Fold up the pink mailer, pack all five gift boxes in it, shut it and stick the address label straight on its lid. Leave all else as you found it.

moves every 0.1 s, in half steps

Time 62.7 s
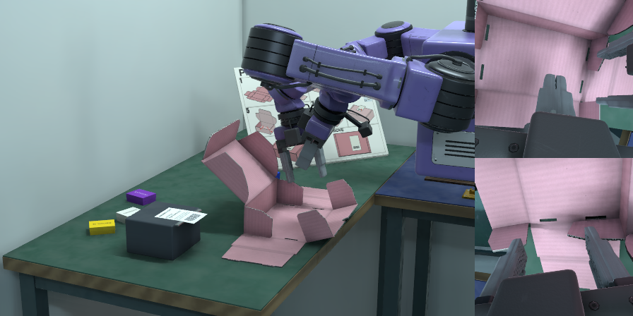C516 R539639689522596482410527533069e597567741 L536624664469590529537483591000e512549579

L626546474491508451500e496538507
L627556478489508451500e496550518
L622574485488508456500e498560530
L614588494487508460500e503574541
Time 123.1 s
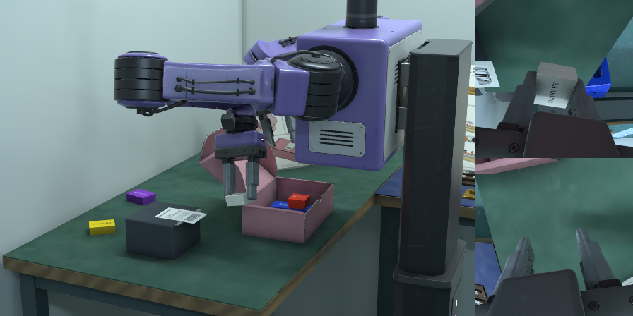C516 R528627721523594475411530533051e590566772 L501628623498589454589481458039e458558581

L584498543503494512500e501494616
L563498557518496512500e502502582
L544498563527498509500e505508557
L537500567533500508500
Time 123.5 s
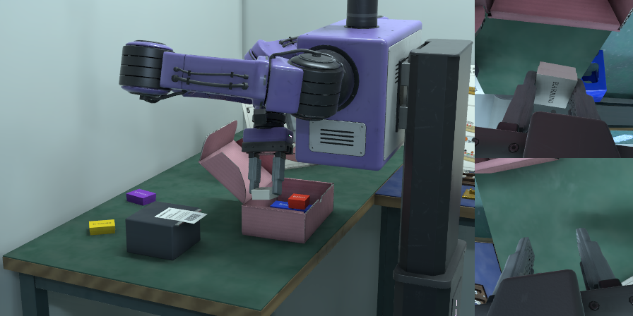C516 R528627721522594474411530533051e590566772 L513628631492591459591489459039e458557597

L542502584533500506500
L548508601530498504500e518520582
L546538599523496502500e521542584
Re499500498 L537574581515494500500e521568571
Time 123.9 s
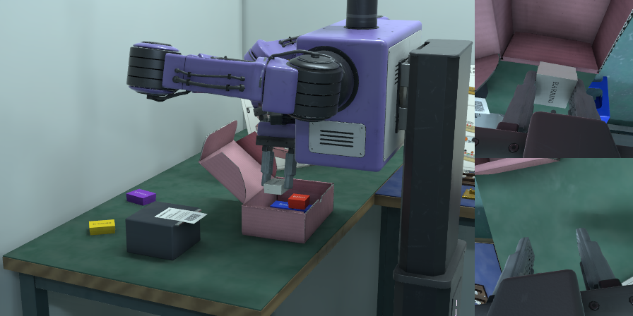C516 R528627721523594475411530533051e590566772 L520630646490596474591499459039e461560609

L522606550e516588543
L510618522e516596522
L504608505e512584505
L502586499e510566497
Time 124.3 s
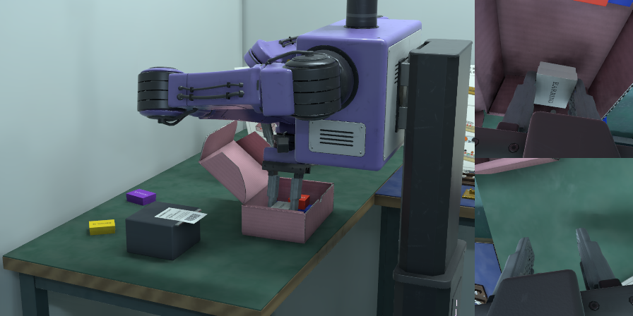C516 R528627721522594475411530533051e590566772 L522647652490597476592499461039e463574615

L502554499
L502528501
L500510500
hold
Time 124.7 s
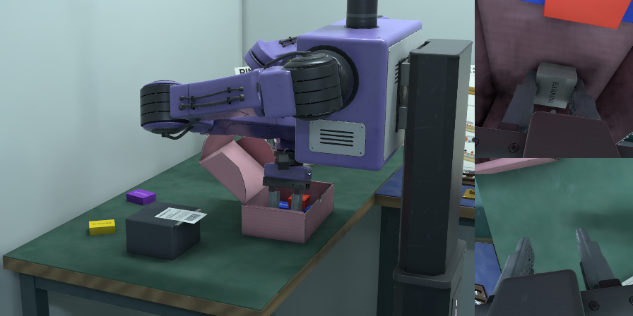C516 R528627721522594474411530533051e590566772 L523654652490597477592500461039e464579615

hold
hold
L500500500500500500510
hold
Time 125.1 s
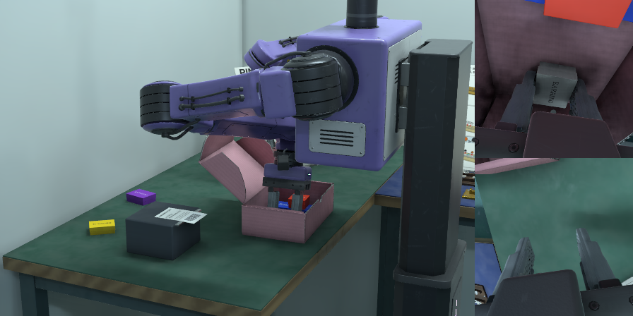C516 R528627721522594474411530533051e590566772 L523654652490597477592500461049e464579614

hold
L500500500
L501476502
L501436504499500502500e494450510
L501396502e492420508
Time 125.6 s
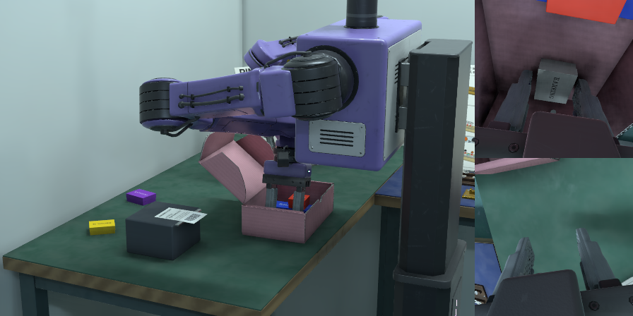C516 R528627721522594474411530533051e590566772 L523652652490597477592500461049e464576615

L499372496e492406502
L493370481500498500500e490402478
L483374461502494499500e483406445
L473386439496490499500e481410422
